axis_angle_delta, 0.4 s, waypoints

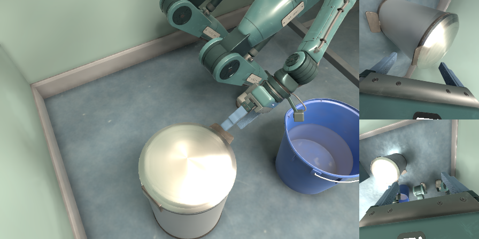R 474 77 735, 0 0 -100, 0 -100 0, 110. L 271 368 388, 75 -2 -66, 66 20 73, 110. Camera 567 655 1020, -23 -49 -84, -89 46 -2

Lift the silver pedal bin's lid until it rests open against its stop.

right position: 0.0 0.0 0.0
left position: 5.2 0.3 -1.3; rotation: -0.40 0.58 0.71 0.7
